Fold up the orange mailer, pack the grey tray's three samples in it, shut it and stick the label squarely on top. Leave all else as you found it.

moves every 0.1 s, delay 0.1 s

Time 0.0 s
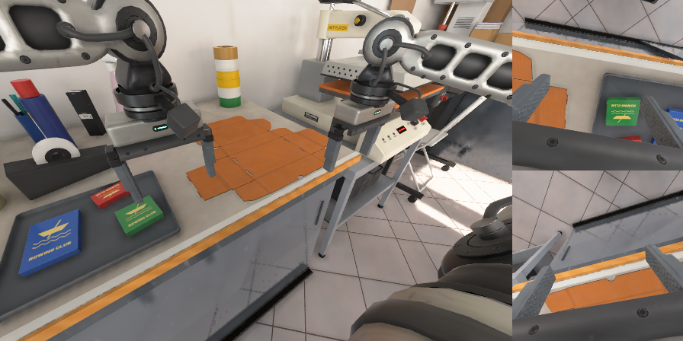C537 R549561339500600500415500447110e608522299 L466556313500600500415500447110e417502260 E468537

hold
R500498500 L500498500
R500492500e500492500 L500492500e500492500
R500484500e500483500 L500484500e500483500
R500477500e500479501 L500477500e500478500
R500473500e499480502 L500473500e501477500
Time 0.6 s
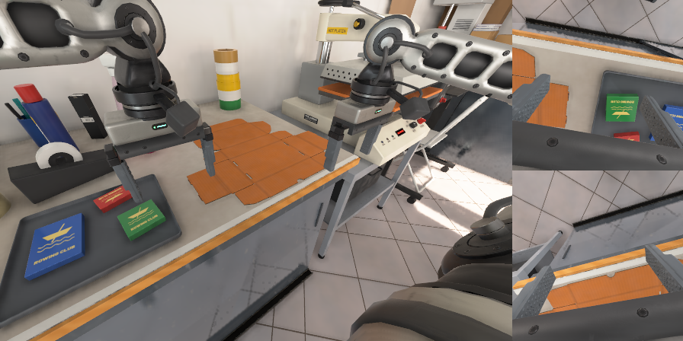C537 R549560339500600500415500447110e607522300 L466556313500600500415500447110e417501260 E468537

R500475500e499480502 L500475500e501478500
R500480500e500480501 L500479500e500479500
R500479500e500479500 L500480500e500479500
R500479500e500479500 L500480500e500479500
R500480500e500479500 L500480500e500479500
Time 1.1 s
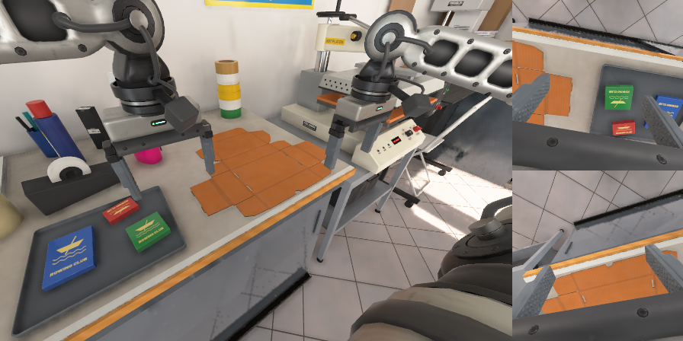C537 R549559339500600500415500447110e607522300 L466555313500600500415500447110e417501260 E468537

R499482500e500478499 L500482500e500480500
R500487500e501479498 L500487500e499483501
Re501488498
hold
hold
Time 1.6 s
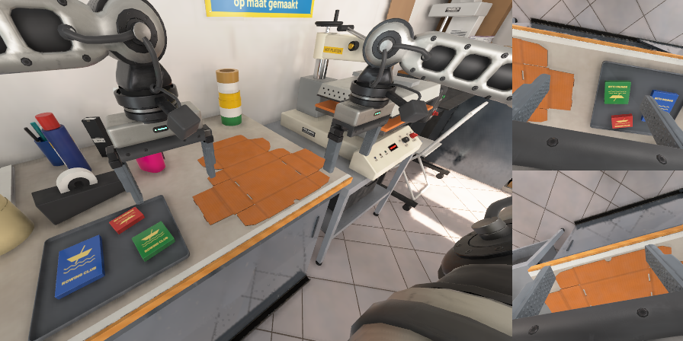C537 R549562339500600500415500447110e608522299 L466557313500600500415500447110e417502260 E468537

hold
R500499500
E502500
E518503
E546509
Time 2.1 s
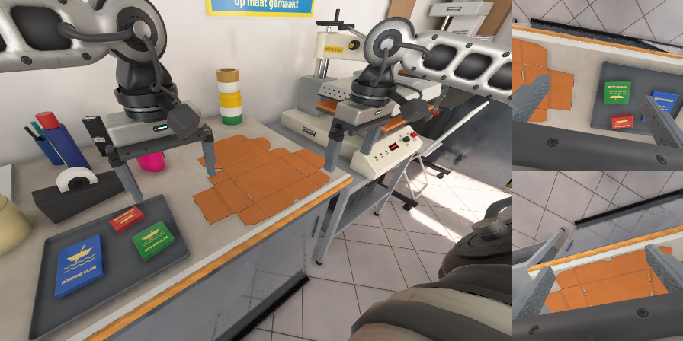C538 R551561338500600500414500449110e609522297 L467556314500600500414500448110e418502261 E469538

E580515
E609520
E623522
E621522
E602518
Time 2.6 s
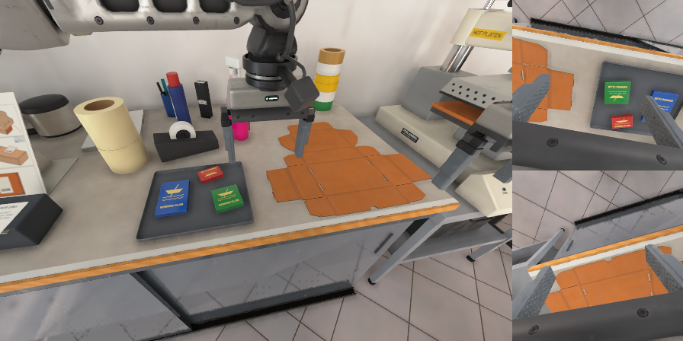C543 R601559297500600500400500500110e629519232 L516554319500600500400500500110e446500300 E500543

E570512
hold
hold
hold
hold
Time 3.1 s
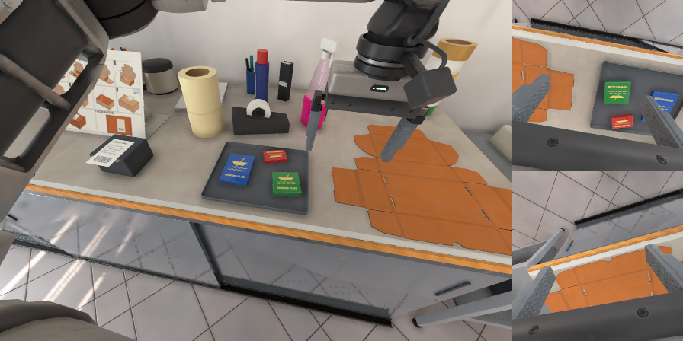C546 R614558271500600500403500525110e625519201 L537553313500600500403500524110e465499311 E514546

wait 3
B500500498
B500500492
B500500485
B500500477
B500500469
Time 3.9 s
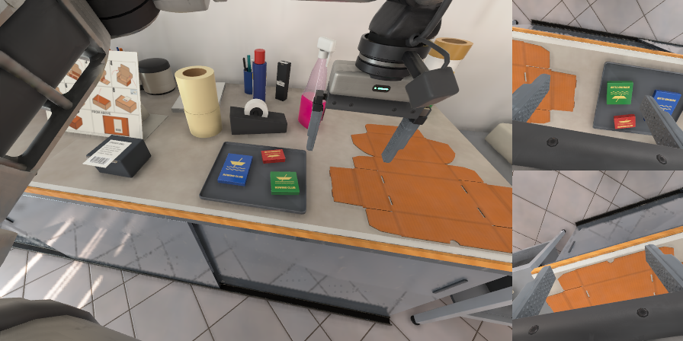C546 R614558271500600500403500525110e625519200 L537553313500600500403500524110e466499312 E514546

L501500499 B500500462
R501500499 B500500455
B500500449
B500500443
B500500438
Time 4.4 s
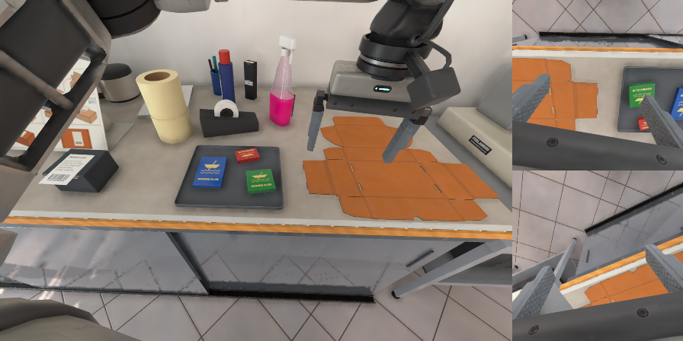C546 R614558270500600500403500525110e625518198 L537553313500600500403500524110e467499312 E514546

R500500499 B500500433
B500500429
B500500425
B500500422
L501500500 B500500420
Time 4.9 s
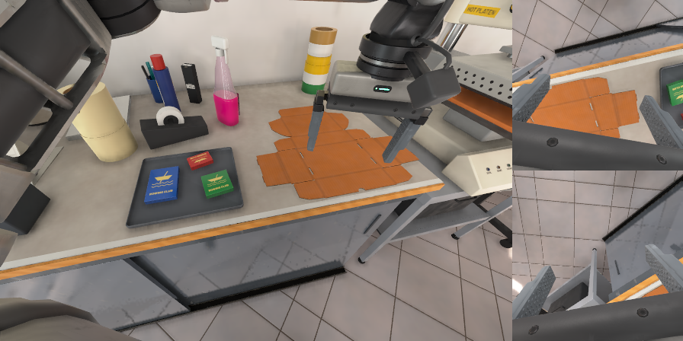C546 R614558270500600500403500525110e624518196 L537553313500600500403500524110e468499312 E514546

B500500419
B500500418
B500500418
B500500418
B500500420
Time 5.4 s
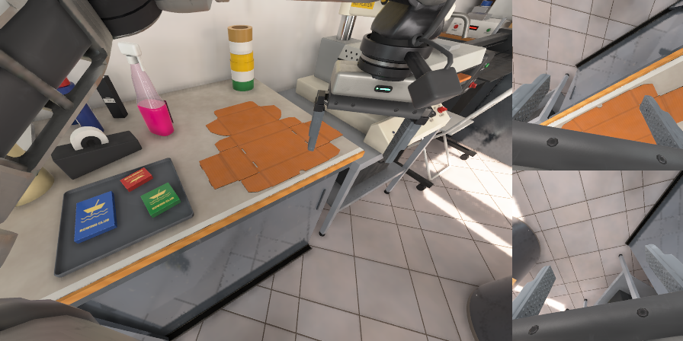C546 R614558270500600500403500525110e624518196 L538553313500600500403500524110e468499312 E514546

B500500422
B500500425
B500500429
B500500434
B500500438
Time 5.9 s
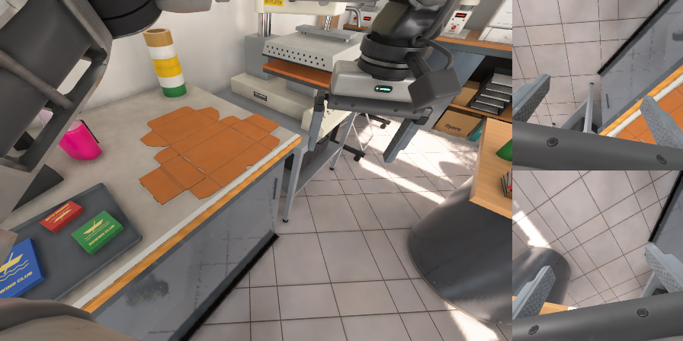C546 R614558270500600500403500525110e624518197 L538553313500600500403500524110e468499312 E514546

L499499500 B500500443
B500500449
B500500456
B500500462
R499500501 B500500469
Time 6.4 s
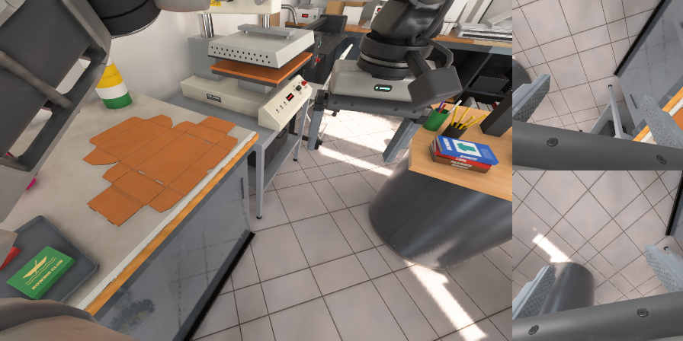C546 R614558270500600500403500525110e625518199 L537553313500600500403500524110e466499312 E514546

B500500477
L499501501 B500500485
R500500501 B500500493
B503500498
B510500500
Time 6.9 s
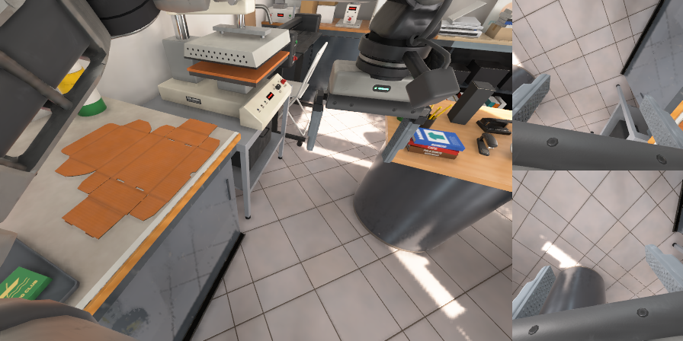C546 R614558271500600500403500525110e625519202 L537553313500600500403500524110e465499312 E514546

B520500500
B531500500
B541500500
B548500499
L500500501 B555500499
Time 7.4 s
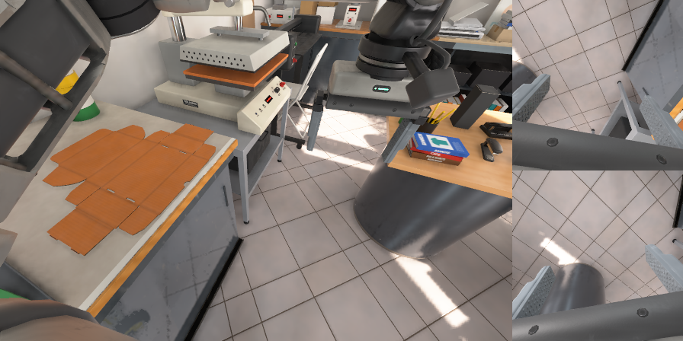C546 R614558271500600500403500525110e626519204 L537553313500600500403500524110e466499314 E514546

B560500500
B564500500
B566500499
B567500499
B566500500
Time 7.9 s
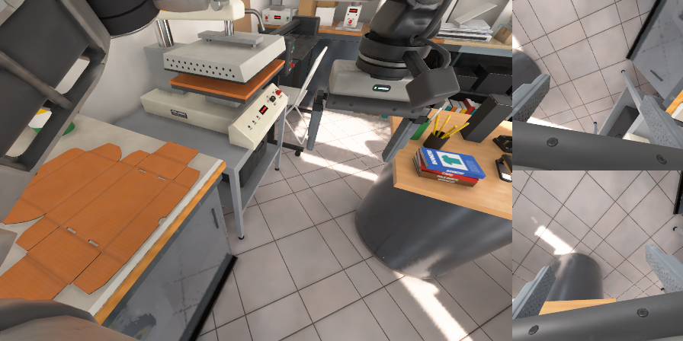C546 R614558271500600500403500525110e626519205 L537553313500600500403500524110e466499315 E514546

B563500500
B559500500
B554500500
B547500499
B539500499
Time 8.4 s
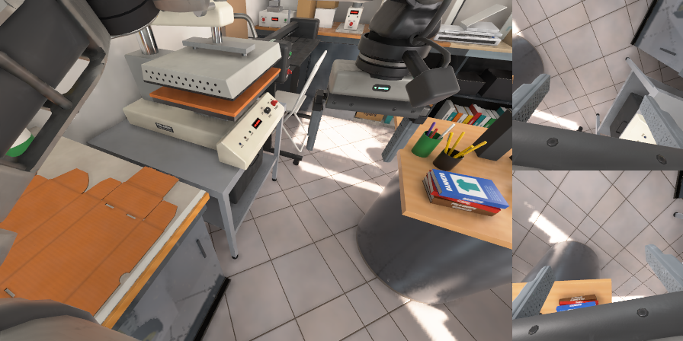C546 R614558271500600500403500525110e626519203 L537553313500600500403500524110e466499313 E514546

B530500500
B520500500
B510500500
hold
hold
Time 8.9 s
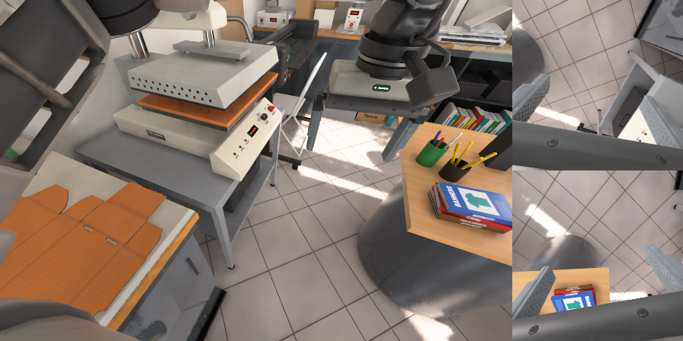C546 R614558271500600500403500525110e625519201 L537553313500600500403500524110e465499311 E514546

hold
hold
hold
B500500502
B500500507
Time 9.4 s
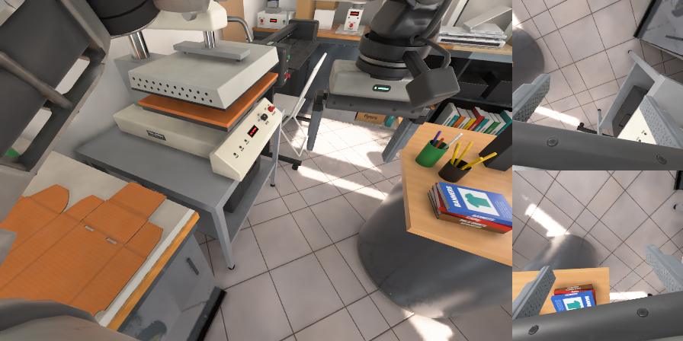C546 R614558271500600500403500525110e625519201 L537553313500600500403500524110e465499311 E514546

B500500515
B500500523
B500500531
R499500501 L499500500 B500500537
B500500544
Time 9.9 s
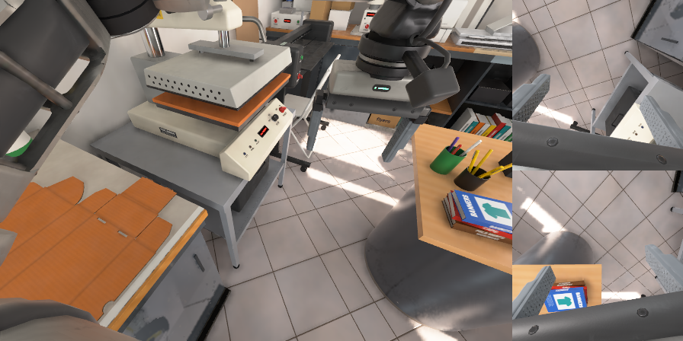C546 R614558271500600500403500525110e626519204 L537553313500600500403500524110e463499311 E514546

B500500550
B500500556
B500500561
B500500566
B500500571
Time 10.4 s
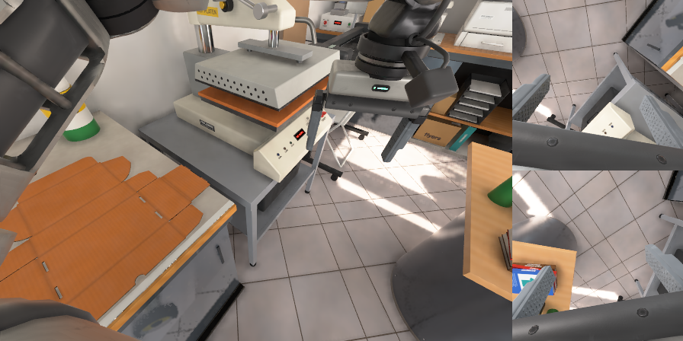C546 R614558271500600500403500525110e626519205 L537553313500600500403500524110e462499310 E514546

R500500501 B500500574
L499500500 B500500577
B500500580
B500500582
B500500582
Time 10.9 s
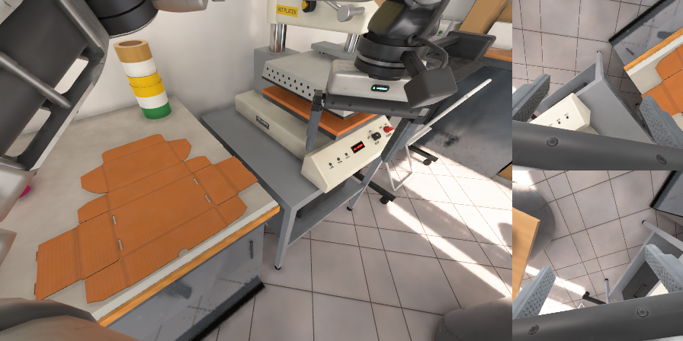C546 R614558271500600500403500525110e626520206 L537553313500600500403500524110e462499310 E514546

B500500582
B500500582
B500500581
B500500579
B500500577
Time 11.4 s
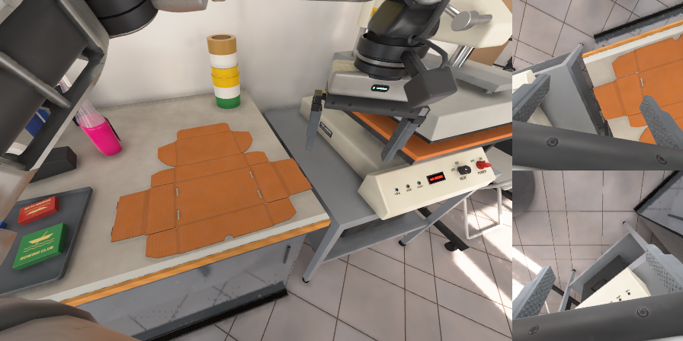C546 R614558271500600500403500525110e626520206 L537553313500600500403500524110e462499310 E514546

B500500573
B500500569
B500500565
B500500561
B500500555
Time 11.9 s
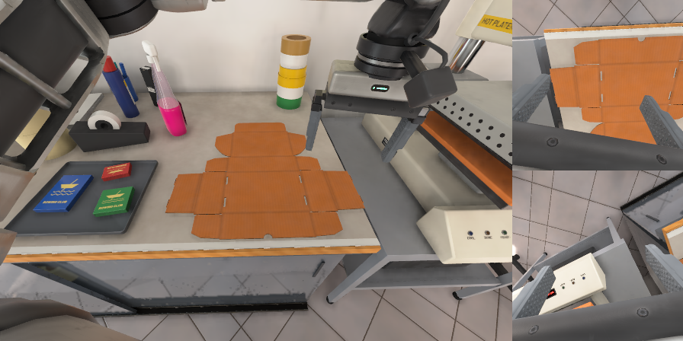C546 R614558271500600500403500525110e626520205 L537553313500600500403500524110e462499311 E514546

B500500548
R500500499 L501500500 B500500542
B500500536
B500500529
B500500521
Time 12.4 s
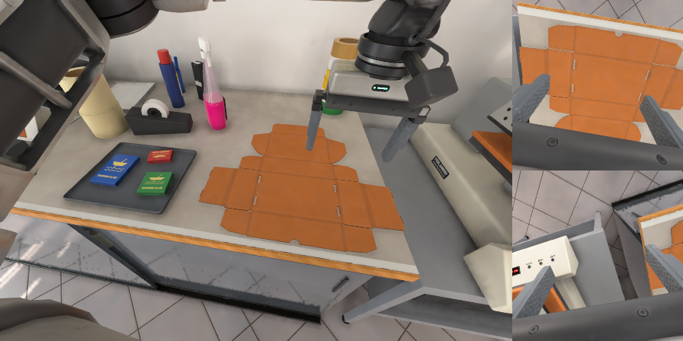C546 R614558271500600500403500525110e626519203 L537553313500600500403500524110e464499311 E514546

B500500513
R501500499 L501500499 B500500506
hold
hold
hold
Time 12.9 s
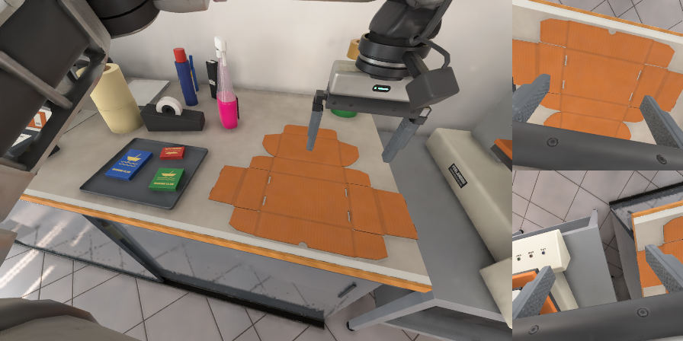C546 R614558271500600500403500525110e625519201 L537553313500600500403500524110e465499311 E514546

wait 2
R500501501500501501500
R500504502501504502500
R500507504501508503500e501507502
R500508506501511504500e503514504
R500511509501514506500e503515507
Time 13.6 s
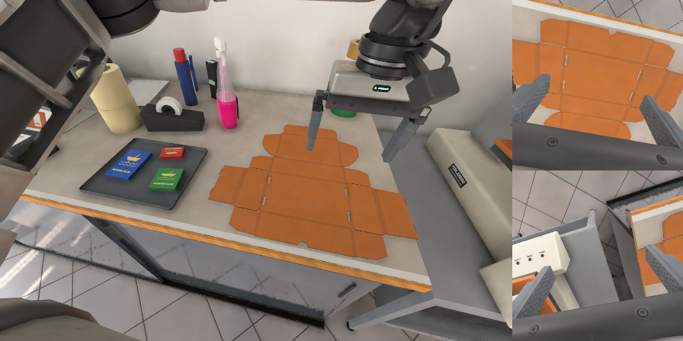C546 R614560272496600501406496533110e626522202 L537553313500600500403500524110e465498311 E514546

R499514512501516507500e504515507
R497517514500518508500e503519510
R495518518499520508500e504521513
R493521520498521508500e503520517 Le500498500
R490521524497521508500e503518519
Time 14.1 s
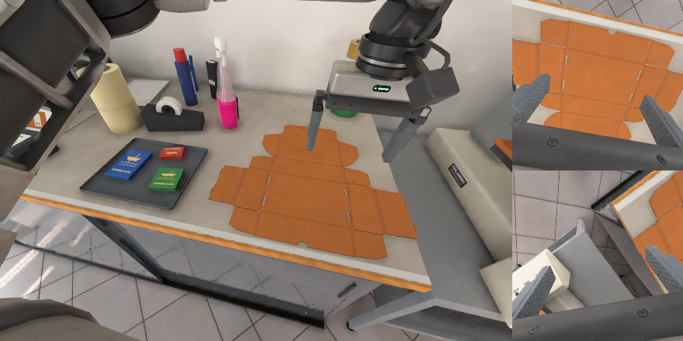C546 R612570280483598504423484562110e628533208 L537554313500600500403500524110e465499311 E514546

R488519526496522507500e502516524
R485518528495522506500e501512527
R484518529494521504500e500508529
R483516530494520502500e499505531
R483514530493520500500e497503534
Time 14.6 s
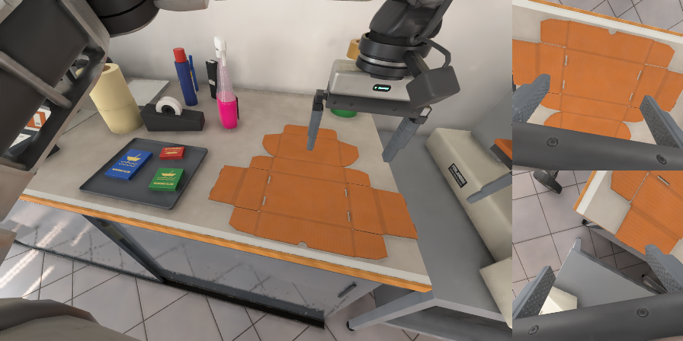C546 R605579295474597504457485589110e628538224 L537553313500600500403500524110e465499311 E514546

R485511529493519498500e496499533
R487509527494519496500e495493532
R490507525495518495500e494491530
R493504523496517494500e494488526
R496502521497516492500e493485526
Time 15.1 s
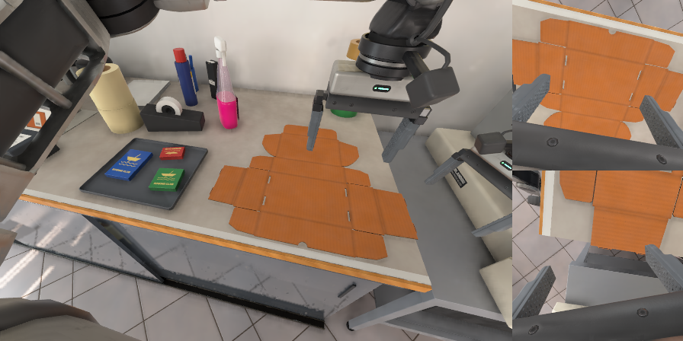C546 R598585310481598500490498600110e625535241 L537554313500600500403500524110e465499311 E514546

R498500519498515491500e493484523
R500498516498513492500e493485519 Le499500500
R503497513499511493500e493486515
R503497511500509494500e495488510
R503497508501507495500e496491508
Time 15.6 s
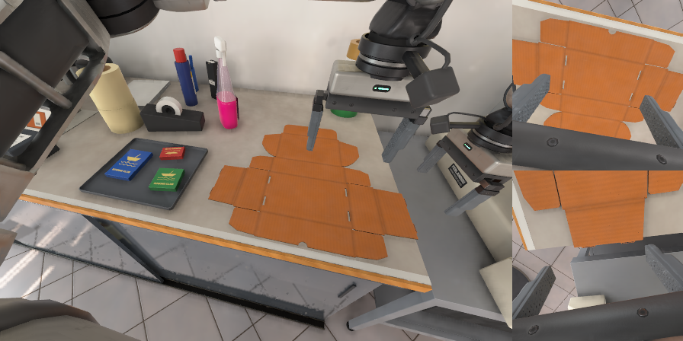C546 R598584319495600499516501599110e621527251 L537553313500600500403500524110e465498311 E514546

R502498505501505496500
hold
R500500501
hold
hold
